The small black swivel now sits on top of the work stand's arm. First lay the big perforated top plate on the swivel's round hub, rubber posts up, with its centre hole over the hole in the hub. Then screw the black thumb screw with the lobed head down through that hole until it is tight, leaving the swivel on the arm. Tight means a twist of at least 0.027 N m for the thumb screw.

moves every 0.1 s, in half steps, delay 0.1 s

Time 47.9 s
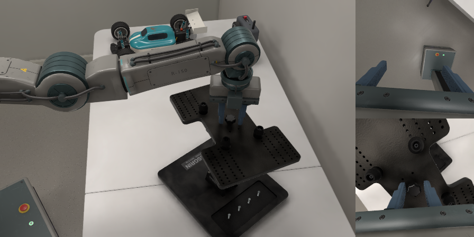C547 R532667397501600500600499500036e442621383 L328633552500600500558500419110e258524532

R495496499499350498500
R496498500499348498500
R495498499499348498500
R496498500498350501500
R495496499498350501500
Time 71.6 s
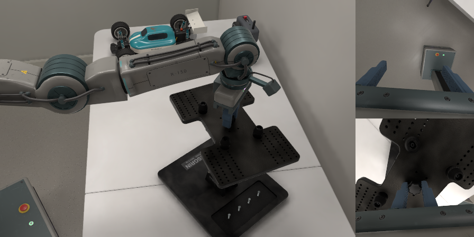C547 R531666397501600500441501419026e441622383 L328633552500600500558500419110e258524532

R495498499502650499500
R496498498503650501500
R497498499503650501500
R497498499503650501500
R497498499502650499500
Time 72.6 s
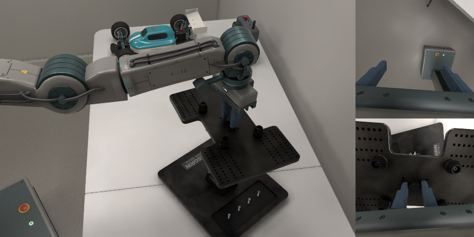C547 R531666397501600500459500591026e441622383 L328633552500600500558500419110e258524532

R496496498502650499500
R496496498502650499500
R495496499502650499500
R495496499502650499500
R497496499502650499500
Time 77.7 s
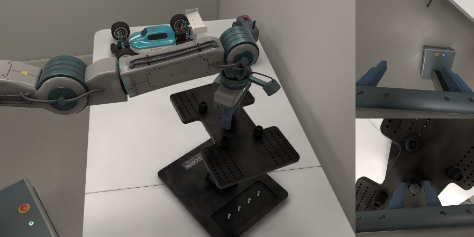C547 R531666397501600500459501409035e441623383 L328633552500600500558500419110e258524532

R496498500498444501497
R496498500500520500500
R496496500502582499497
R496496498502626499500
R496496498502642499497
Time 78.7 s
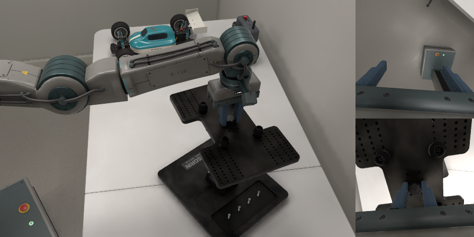C547 R531667397501600500402501479025e441623383 L328633552500600500558500419110e257524532

R496496498502652499500
R496496498503652498500
R497496499503650498500
R497496499502650499500
R495496499502650499500
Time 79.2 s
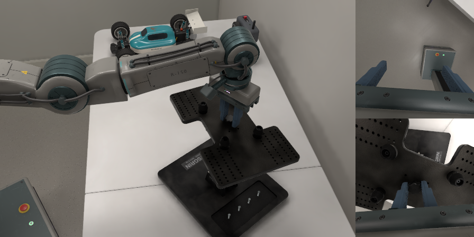C547 R531667397501600500433500574025e441622383 L328633552500600500558500419110e257524532

R495496499502650499500
R495496499502650499500
R495496499502650499500
R495496499502650499500
R495496499502650499500
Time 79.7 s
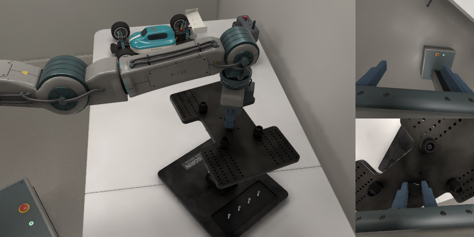C547 R531667397501600500530500595025e441623383 L328633552500600500558500419110e257524532

R495496499502652499500
R496496500502652499500
R496496500502650499500
R496496500502650499500
R496496500503650498500
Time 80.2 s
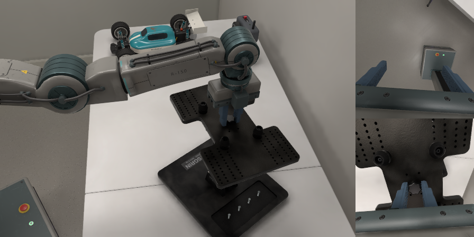C547 R531667397501600500598500521025e441622383 L328633552500600500558500419110e257524532

R497496499503650498500
R497496499502650499500
R497496499502650499500
R495494499502644499510
R495494499501606497500
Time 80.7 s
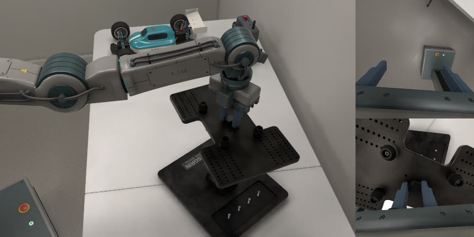C547 R531667397500600500568500426025e441621383 L328633552500600500558500419110e257524532

R495494499499564498500
hold
R496498500
hold
hold
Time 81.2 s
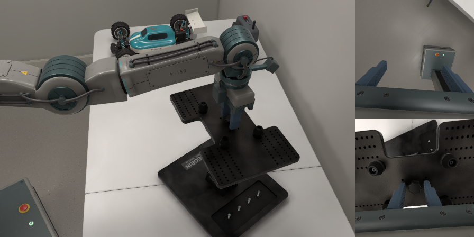C547 R531666397501600500535499407035e441623383 L328633552500600500558500419110e258524532

hold
hold
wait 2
R495496499500454500500
R496496498500406500500
R496498498500368500500
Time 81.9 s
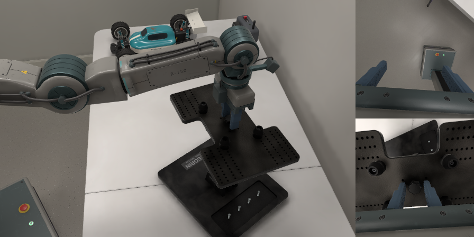C547 R531666397501600500539499408035e441622383 L328633552500600500558500419110e258524532

R496498498500356500500
R495496499498352501500
R495496499498350501500
R496496500497350499500
R496496500499350498500
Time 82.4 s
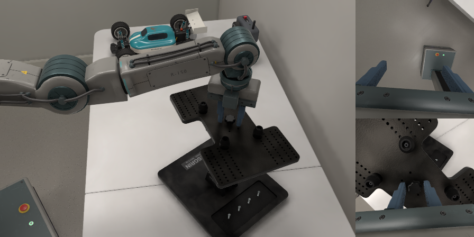C547 R531666397501600500598499480035e441622383 L328633552500600500558500419110e258524532

R496496500500350500500
R495498499498350501500
R496498498498350501500
R495498499497350499500
R496496500497348499500
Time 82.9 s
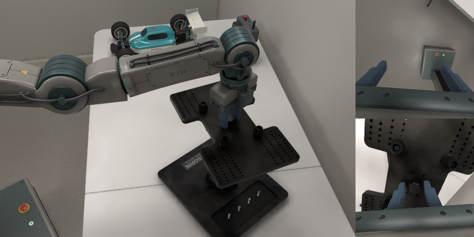C547 R531667397501600500567499574035e441622383 L328633552500600500558500419110e258524532

R495496499497348499500
R495496499498350501500
R495498499498350501500
R496498498498350501500
R497498499498350501500
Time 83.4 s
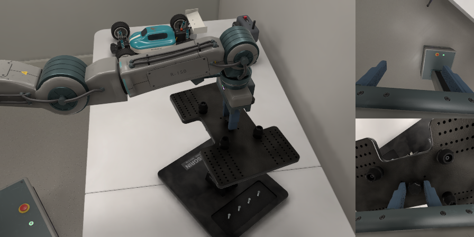C547 R531666397501600500469500595035e441623383 L328633552500600500558500419110e258524532

R497496499498350501500
R496496500499350498500
R495496499499350498500
R495498499499350498500
R496496498498350501500
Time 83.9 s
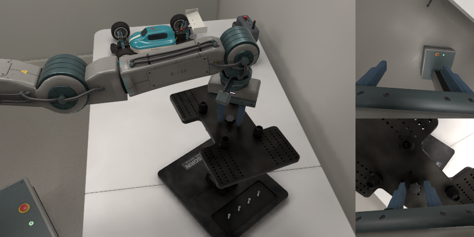C547 R531667397501600500402501521035e441623383 L328633552500600500558500419110e258524532

R495496499498350501500
R496496500498348501500
R496496500499348498497
R496496500499350498500
R496496498499358498500
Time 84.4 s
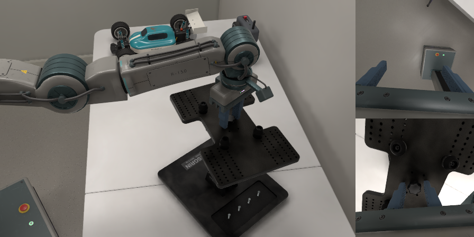C547 R531666397501600500433500426035e441622383 L328633552500600500558500419110e258524532

R496496498498394501500
R496498498500444500500
R496498500500520500497
R496496500502582499500
R495496499502626499497
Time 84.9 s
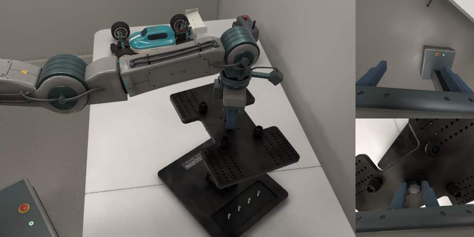C547 R531667397501600500489500401029e441622383 L328633552500600500558500419110e258524532

R495496499502642499500
R495498499502648499497
R495498499503650501500
R495498499503650501500
R495498499503650501500
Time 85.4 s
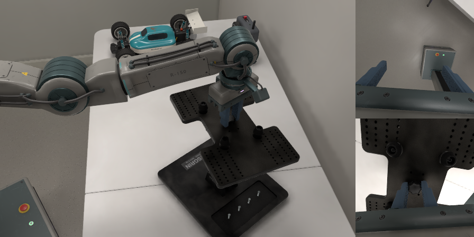C547 R531666397502600500413501450025e441623383 L328633552500600500558500419110e258524532

R495498499503650501500
R495498499503652501500
R495498499503652501500
R495498499503650501500
R495498499500650500500
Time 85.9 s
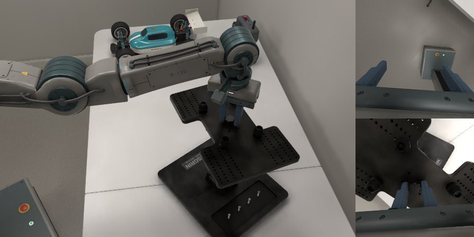C547 R531666397501600500413501550025e441623383 L328633552500600500558500419110e258524532

R495496499501650502500
R495496499503650501500
R495496499503650501500
R495496499502650499500
R495496499502650499500
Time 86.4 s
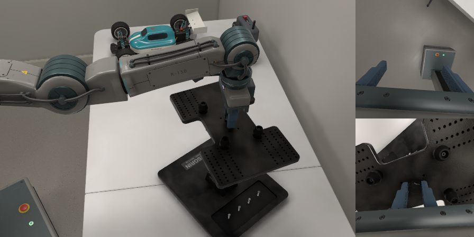C547 R531666397501600500500500600025e441622383 L328633552500600500558500419110e257524532

R495496499502650499500
R495496499502652499500
R495496499502652499500
R496496500502650499500
R497496499503650498500
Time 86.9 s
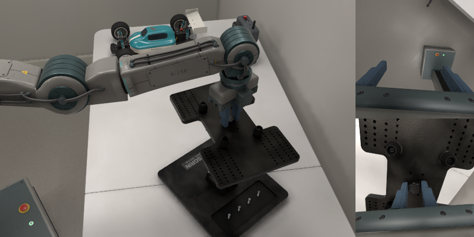C547 R531666397501600499586500550025e441622383 L328633552500600500558500419110e257524532

R497496499503650498500
R497496499502650499500
R497496499502650499500
R496496498502650499500
R495496499501644497510
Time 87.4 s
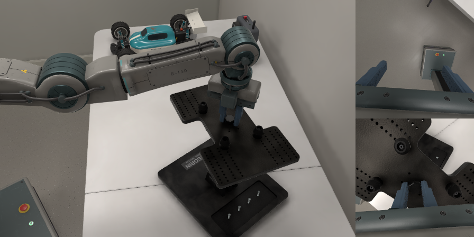C547 R531667397500600500587500451025e441621383 L328633552500600500558500419110e257524532

R495496499501606497500
R495496499502564499500
hold
hold
R497498499
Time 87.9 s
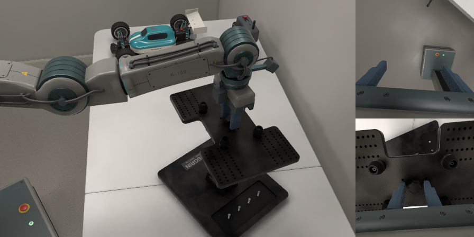C547 R531666397501600501536500407035e441623383 L328633552500600500558500419110e258524532

R497498499
hold
hold
hold
hold
R495496499497454499500
